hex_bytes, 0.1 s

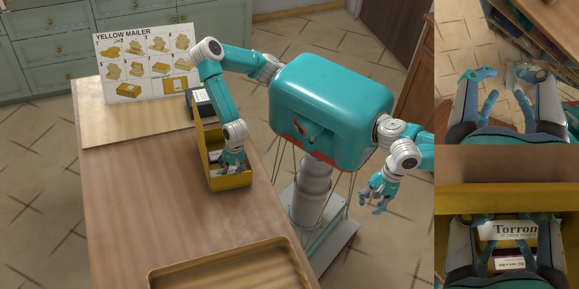R 30 1312 1078, -5 100 -1, -84 -4 54, 55, tips 0 -37 122, 36 0 122, 0 32 122, -31 0 122. L 454 1157 816, -23 97 -7, -97 -24 -10, 46, tips 0 29 123, 30 0 123, 0 -30 123, -29 0 123. Base. Camera 1329, -1 73 68, 100 2 0

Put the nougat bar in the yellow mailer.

8008008008008008009188007B880787C7E681580086E8147987E6814800800800800800800A39800800800800800800800800800800800800800800800
